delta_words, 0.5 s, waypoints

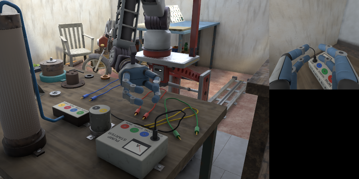R 30 241 560, 31 15 -94, -95 1 -31, 24, tips 18 -20 147, 18 20 146, -18 20 147, -18 -20 147. Camera 395, 0 38 93, 100 1 0

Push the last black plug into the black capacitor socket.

R left 44 up 34 away 64 tipaway 18 ccw 7 tipleft 10 close 1t500500500i500501500m500500500r500500500
